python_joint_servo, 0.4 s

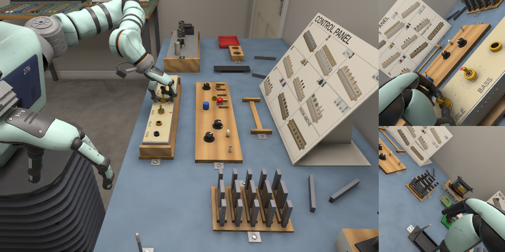R joints 57 140 -26 134 131 -58 52, 397 -330 196, -1 0 -100, 100 0 -1, 81, tips 13 -10 103, 18 89 104, 3 90 105. L joints 95 69 -74 136 86 -97 118, 470 133 38, 0 0 -100, -100 8 0, 5, tips 15 -26 90, 15 -51 92, 6 -37 55. Torso joints 152. Base. Camera 563 -573 457, -2 81 -59, 100 1 -1
right.servo_j([1.003, 2.442, -0.457, 2.336, 2.286, -1.011, 0.907])
right.gripper.move(0.081)
right.move_thumb(0.013, -0.010, 0.103)
right.move_index(0.018, 0.089, 0.104)
right.move_middle(0.003, 0.090, 0.105)
left.servo_j([1.665, 1.207, -1.295, 2.370, 1.493, -1.686, 2.057])
left.gripper.move(0.005)
left.move_thumb(0.015, -0.026, 0.090)
left.move_index(0.015, -0.051, 0.092)
left.move_middle(0.006, -0.037, 0.055)
torso.move(0.152)
base.move(0.000, 0.000, 0.000)

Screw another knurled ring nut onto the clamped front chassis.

right.servo_j([1.006, 2.444, -0.461, 2.337, 2.287, -1.010, 0.905])
left.servo_j([1.574, 1.278, -1.212, 2.356, 1.441, -1.432, 1.619])
left.gripper.move(0.000)
left.move_thumb(0.016, -0.042, 0.081)
left.move_index(0.018, -0.035, 0.081)
left.move_middle(0.006, -0.037, 0.053)
